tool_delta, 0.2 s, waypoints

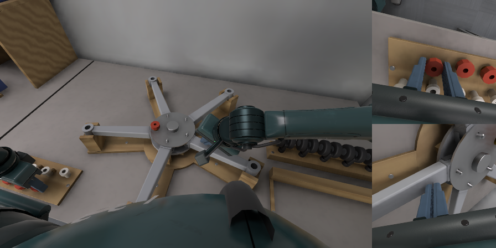R 59 425 306, -26 85 46, -80 -45 39, 2. L -432 496 196, -1 100 0, -96 -1 27, 29. Base. Head 15 49. Camera 527, 0 75 66, 100 0 0

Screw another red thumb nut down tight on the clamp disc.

R503492513502501501505 L489496421500500499488 B500500500
